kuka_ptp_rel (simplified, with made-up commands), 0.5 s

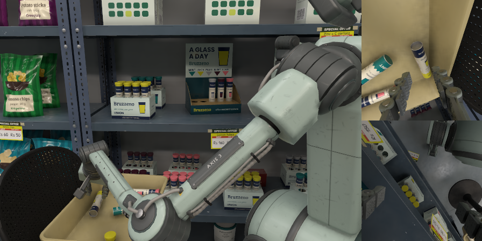R joints 72 63 -57 138 -83 107 -106, 356 -215 791, 0 0 -100, 0 100 0, 116. L joints 25 40 -20 81 -128 60 142, 685 341 560, 55 -22 -81, 64 73 24, 39. Torso joints 217. Camera -111 674 1028, 72 -64 -26, -67 -75 0

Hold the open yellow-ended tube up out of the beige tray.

L: PTP_REL {A1 0.93, A2 -1.54, A3 -0.04, A4 -3.04, A5 -0.24, A6 -0.17, A7 1.54}
